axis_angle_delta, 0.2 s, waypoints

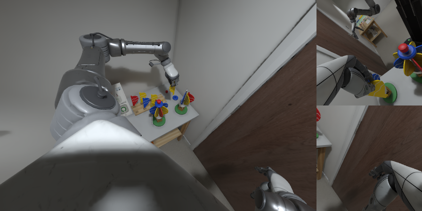R 409 -263 1020, 0 0 -100, 100 0 0, 104, tips 9 -10 133, 25 112 135, 7 113 135, -11 113 131. L 589 373 1080, 22 -4 -98, 20 98 1, 0, tips 17 -44 134, 24 -60 135, 7 -58 133, -11 -43 71. Base. Head 43 54. Camera 107 53 1603, 43 40 -81, 69 -73 0

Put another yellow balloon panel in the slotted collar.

right position: 0.0 0.0 0.0
left position: -0.7 -3.0 -2.9; rotation: 0.00 0.04 -1.00 18.0; thumb: 0.3 -1.5 -0.6; index: -0.1 0.7 -0.3; middle: -0.1 0.7 -0.4; ring: 0.0 0.0 -0.1
base: 0.0 0.0 0.0
